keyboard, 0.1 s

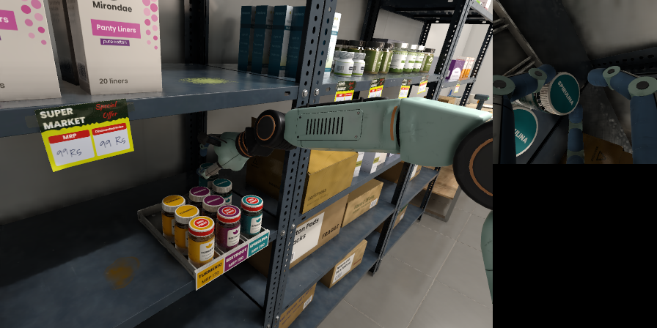R -79 298 673, -62 56 56, 37 -41 83, 46, tips 0 -33 147, 21 13 145, -31 19 147. Base. Camera 1295, 3 40 91, 100 -8 0

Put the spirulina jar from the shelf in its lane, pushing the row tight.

> f3 s1 x15
